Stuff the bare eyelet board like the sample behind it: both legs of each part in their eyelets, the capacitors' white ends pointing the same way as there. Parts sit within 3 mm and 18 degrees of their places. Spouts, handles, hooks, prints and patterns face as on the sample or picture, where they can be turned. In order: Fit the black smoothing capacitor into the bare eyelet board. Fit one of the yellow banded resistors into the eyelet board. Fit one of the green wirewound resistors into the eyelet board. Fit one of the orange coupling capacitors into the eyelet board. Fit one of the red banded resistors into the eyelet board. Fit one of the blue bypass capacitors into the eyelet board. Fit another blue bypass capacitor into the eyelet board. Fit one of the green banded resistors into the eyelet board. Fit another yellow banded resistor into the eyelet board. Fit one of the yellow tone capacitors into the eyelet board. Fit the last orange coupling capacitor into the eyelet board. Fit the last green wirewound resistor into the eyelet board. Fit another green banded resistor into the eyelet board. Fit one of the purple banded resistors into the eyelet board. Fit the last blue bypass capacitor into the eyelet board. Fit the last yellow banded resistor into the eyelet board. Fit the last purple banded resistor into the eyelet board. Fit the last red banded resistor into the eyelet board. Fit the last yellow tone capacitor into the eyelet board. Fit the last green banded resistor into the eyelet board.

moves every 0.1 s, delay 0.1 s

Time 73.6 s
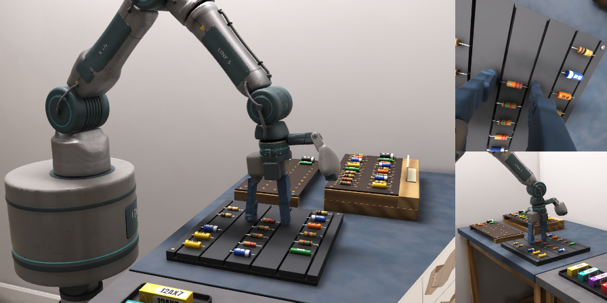C514 R527596496512599495592487464060e458469536

hold
hold
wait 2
R499501501
R499501501500500499492
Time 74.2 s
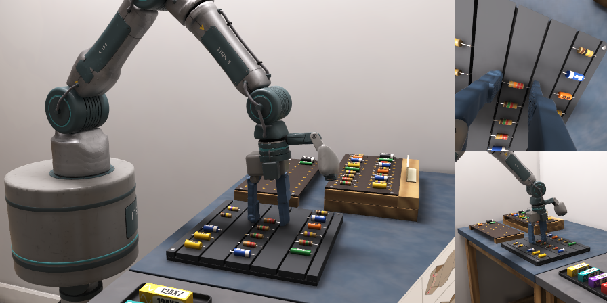C514 R527596496511599495592488464052e458469536

hold
hold
hold
R500500500
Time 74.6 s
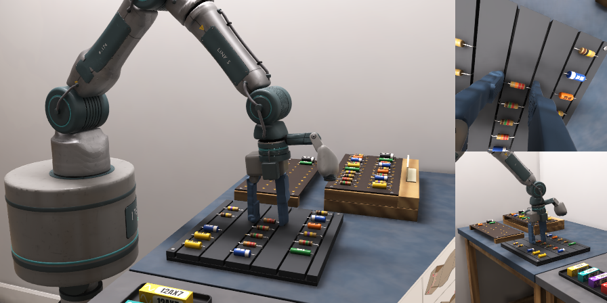C514 R526596497511599496592489463050e458469536

R499499501499500498492
R499497501
R499495501
R499492501500500499504
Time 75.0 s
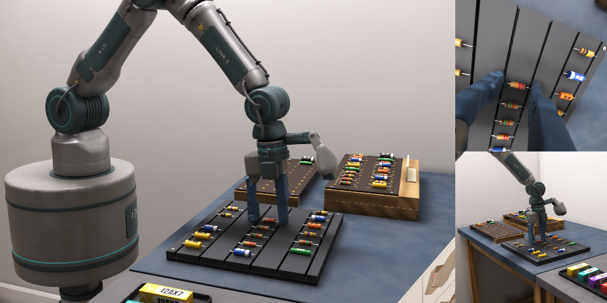C514 R526596497512599495592487464049e457468536

R499489501
R499488501
R499486501
R501483506500496500500
